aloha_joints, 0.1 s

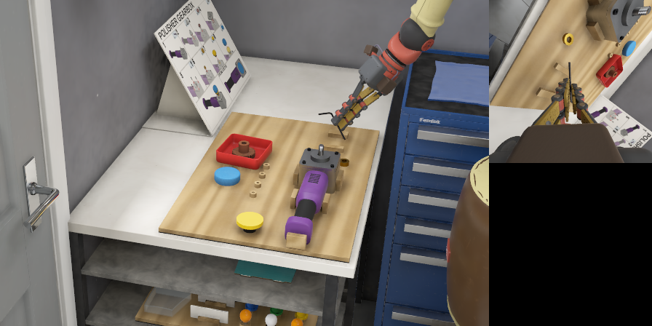R joints 47 10 28 118 87 29 105, 477 -279 89, 58 9 -81, 63 58 51, 3. Torso joints 254. Base. Camera 385 1549 943, 15 -87 -48, -98 -19 2
[0.817, 0.175, 0.485, 2.063, 1.515, 0.506, 1.834, 0.02, 0.254, 0.000, 0.000, 0.000]

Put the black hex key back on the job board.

[0.818, 0.247, 0.406, 2.097, 1.530, 0.446, 2.169, 0.00, 0.254, 0.000, 0.000, 0.000]
